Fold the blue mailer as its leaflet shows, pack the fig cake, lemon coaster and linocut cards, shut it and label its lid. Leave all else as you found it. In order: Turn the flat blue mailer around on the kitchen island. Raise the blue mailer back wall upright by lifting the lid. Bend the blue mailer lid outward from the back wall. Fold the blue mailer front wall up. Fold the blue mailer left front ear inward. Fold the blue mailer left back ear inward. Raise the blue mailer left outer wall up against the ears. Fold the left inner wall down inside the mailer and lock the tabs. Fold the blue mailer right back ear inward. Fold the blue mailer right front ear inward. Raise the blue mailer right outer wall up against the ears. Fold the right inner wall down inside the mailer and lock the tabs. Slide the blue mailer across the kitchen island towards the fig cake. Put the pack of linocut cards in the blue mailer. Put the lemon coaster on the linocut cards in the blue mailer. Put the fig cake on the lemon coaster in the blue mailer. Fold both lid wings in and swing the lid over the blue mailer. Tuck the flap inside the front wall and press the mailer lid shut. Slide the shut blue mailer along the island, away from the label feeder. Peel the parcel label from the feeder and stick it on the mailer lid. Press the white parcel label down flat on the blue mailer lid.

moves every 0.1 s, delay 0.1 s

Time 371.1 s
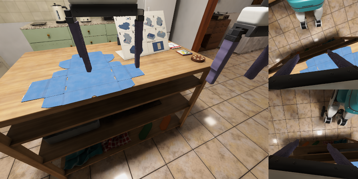C541 R571549320500600500402500482128e615493261 L482541323500600500402500482128e429487272 E490540

hold
R500498500 L500498500
R500494500e500494500 L500494500e500494500
R500489500e500488500 L500489500e500488500
R500484500e500483500 L500484500e500483500
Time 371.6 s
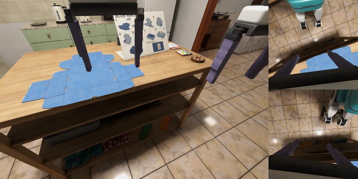C541 R571549321500600500402500482128e615493261 L482541323500600500402500482128e429487272 E490541

R500479500e500480500 L500479500e500481500
R500474500e499478500 L500475500e501479500
R500476500e499478500 L500476500e501479500
R500479500e500479500 L500479500e500479500
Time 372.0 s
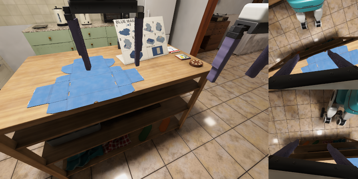C541 R571548321500600500402500482128e615493261 L482540323500600500402500482128e429487272 E490540

R500479500e500479500 L500479500e500479499
R500480500e500480500 L500480500e500479500
R500480500e500480500 L500480500e500480500
R500480500e500480500 L500480500e500480500
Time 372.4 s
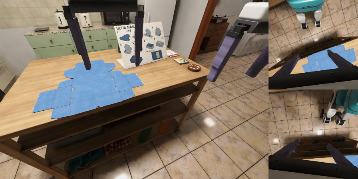C541 R571548321500600500402500482128e614493261 L482539323500600500402500482128e429487272 E490540

R500481500e500480500 L500481500e500480500
R500481500e500480500 L500480500e500480500
R500480500e500480500 L500480500e500480500
R500480500e500480500 L500480500e500480500
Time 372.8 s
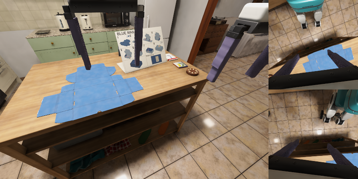C541 R571548320500600500402500482128e614493261 L482539323500600500402500482128e429487272 E490540

R500480500e500480500 L500481500e500480500
R500480500e500480500 L500480500e500480500
R500480500e500480500 L500480500e500480500
R500481500e500480500 L500480500e500480500
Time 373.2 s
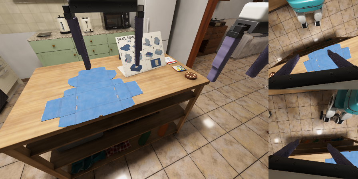C541 R571548320500600500402500482128e614493261 L482539323500600500402500482128e429487272 E490541

R500481500e500480500 L500481500e500480500
R500482500e501481500 L500483500e499481500
R500487500e502483501 L500487500e498482501
R500493500e502489501 L500492500e498488501
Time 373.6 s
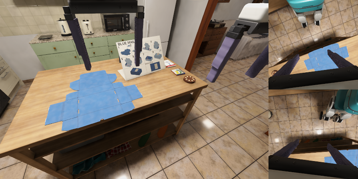C541 R571549321500600500402500482128e615493261 L482541323500600500402500482128e429487272 E490540

hold
hold
hold
hold
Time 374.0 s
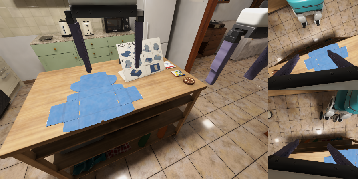C541 R571550320500600500402500482128e615494261 L482541323500600500402500482128e429488272 E490541

hold
B500500505
B500500517
B500500531
L498500500 B500500544
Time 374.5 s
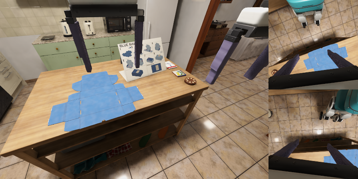C541 R571550321500600500402500482128e614494263 L482541323500600500402500482128e428488271 E490540

R498499501 B500500555
B500500563
B500500569
B500500572
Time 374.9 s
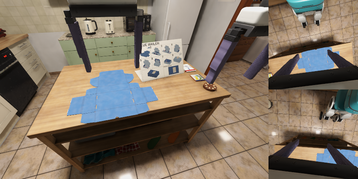C541 R570550321500600500402500482128e613493264 L482541323500600500402500482128e427487270 E490541

L499500500 B500500572
B500500569
B500500564
B500500557
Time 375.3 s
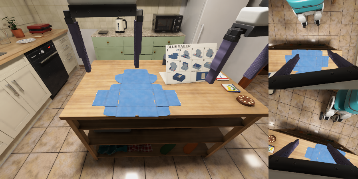C541 R570550321500600500402500482128e614493264 L481541323500600500402500482128e427488270 E490541

B500500547
B500500534
R501500499 L502499500 B500500520
B501500508
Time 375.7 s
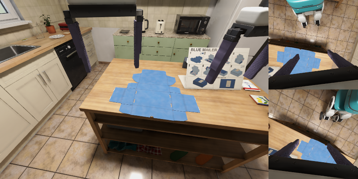C541 R571549321500600500402500482128e615493261 L482541323500600500402500482128e428488271 E490540

R502500499 B508500501
B519500499
B532500500
L499502503 B544500500
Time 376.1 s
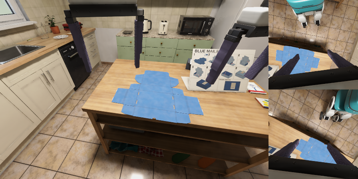C540 R571549320500600500402500482128e615494264 L482541323500600500402500482128e428488275 E490540

B552500500
R500501502 B558500501
B561500501
B562500500
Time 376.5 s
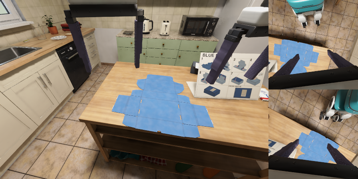C541 R571550321500600500402500482128e614494264 L482541323500600500402500482128e428488275 E490540

B559500500
B553500501
B545500501
B536500500
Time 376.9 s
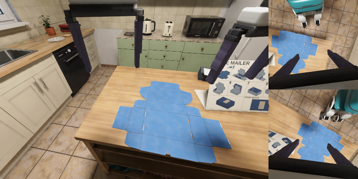C541 R571550320500600500402500482128e615493263 L482541323500600500402500482128e428487274 E490541

B524500500
B511500500
B502500494
B499500480
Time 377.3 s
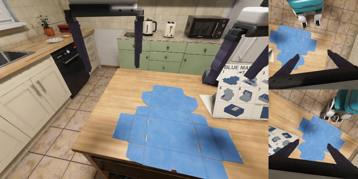C541 R571550320500600500402500482128e615493260 L482541323500600500402500482128e429488272 E490541

B499500464
L502501501 B500500450
R502500500 L502500501 B500500440
B501500435
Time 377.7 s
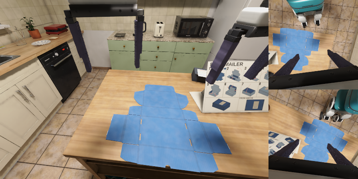C541 R571550320500600500402500482128e616494258 L482541323500600500402500482128e430488274 E490541

B501500436
B500500443
B500500454
R499500499 B500500469
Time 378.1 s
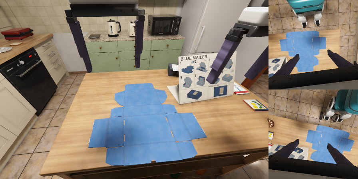C541 R571550320500600500402500482128e616494259 L482541323500600500402500482128e430488273 E490541

B500500486
R498500501 L498501500
hold
hold
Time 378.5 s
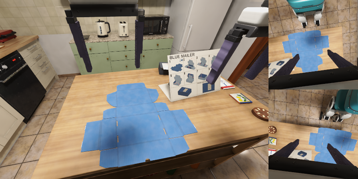C541 R571550320500600500402500482128e615494261 L482541323500600500402500482128e429488272 E490541

hold
hold
E501512
E504531
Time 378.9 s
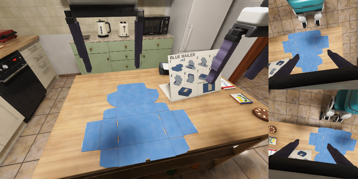C541 R571550320500600500402500482128e615494261 L482541323500600500402500482128e429488272 E490541

E506546
E505542
hold
hold
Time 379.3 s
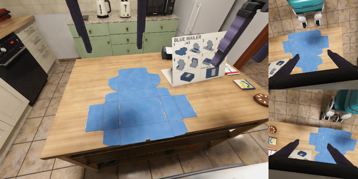C550 R573547320500600500401500484128e616491260 L484538325500600500401500484128e429485275 E491550

hold
hold
hold
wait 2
L515502502500507498460
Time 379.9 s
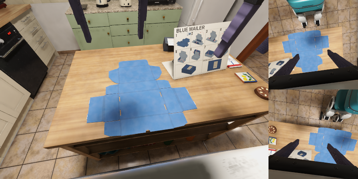C552 R573546321500600500401500485128e616490260 L484538325500600500401500485128e430484275 E491552

L531505505501515495460
L544511507502521493460
L551516508504525492460e523514513
L552522508505527492476e522516512
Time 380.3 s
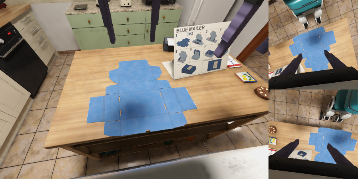C552 R573546321500600500401500485128e616490260 L502543328510600501402509515088e438490281 E491552

L550528508505527491500e518519513
L546535507506527491500
L541539507507527491500
L536544506508527491500
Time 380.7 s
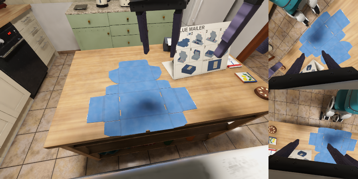C552 R573546321500600500401500485128e616490260 L522557331523597503418518554076e445500287 E491552

L531548505510526491500
L526552504511525492500e495529513
L521554503511525492500e494531512
L517555502511526492500e491535511
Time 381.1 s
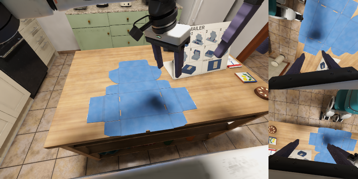C552 R573546321500600500401500485128e616490260 L534580333536593505448515584076e444514293 E491552

L512556503512525492500e490538510
L509557502513523493500
L507557501512520494500
L505552500508512496500
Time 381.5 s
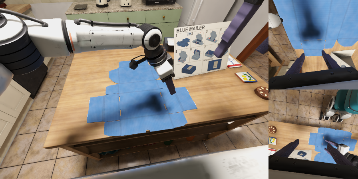C552 R573546321500600500401500485128e616490260 L539605334548587506483502598076e440532297 E491552

L502546501e504526501
L501536501e507517500
L501526500
L500516500
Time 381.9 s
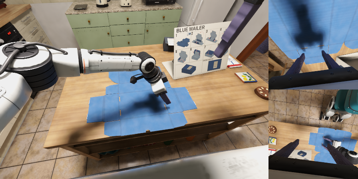C552 R573546321500600500401500485128e616490260 L540622334550586507486500599076e442541297 E491552

L499509500
L500506501
L500507500
L500507500
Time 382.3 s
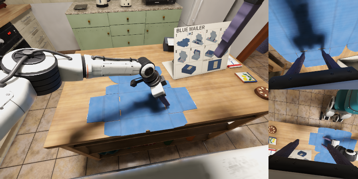C552 R573546321500600500401500485128e616490260 L540625334550587507486500599076e443544297 E491552

L500506500
hold
L500501500
hold
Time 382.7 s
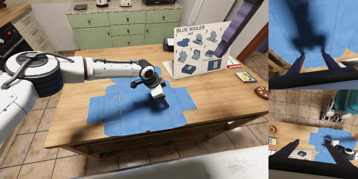C552 R573546321500600500401500485128e616490260 L540627334550587508485500599076e443545297 E491552

hold
L500504500
L500507500
L500505500
hold
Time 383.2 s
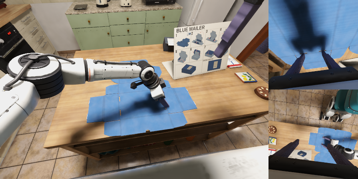C552 R573546321500600500401500485128e616490260 L540628334550586508486500599076e443546297 E491552

hold
L500499499
L500496499
L502497500
L503500501
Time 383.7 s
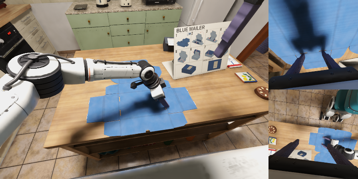C552 R573546321500600500401500485128e616490260 L540627334550587507486500599076e443545296 E491552

L502502500500501500500
L501503500
L500504500
L500505500
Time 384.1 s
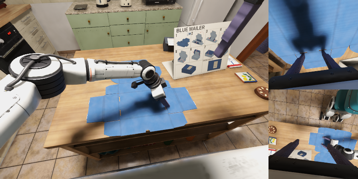C552 R573546321500600500401500485128e616490260 L541628334550586507486500599076e444546296 E491552

hold
L500505500500500501460
L500505500500500501460
L500505500500500500460
hold
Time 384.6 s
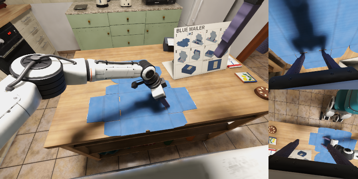C552 R573546321500600500401500485128e616490260 L541628334550587507486500599073e444546297 E491552

L500505500500500500460
L501505500500500501490
L501505500500500501490
L501505500500500500490
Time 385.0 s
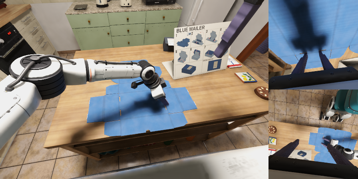C552 R573546321500600500401500485128e616490260 L541628334550587507486500599051e444546297 E491552

hold
hold
hold
hold
L494503499
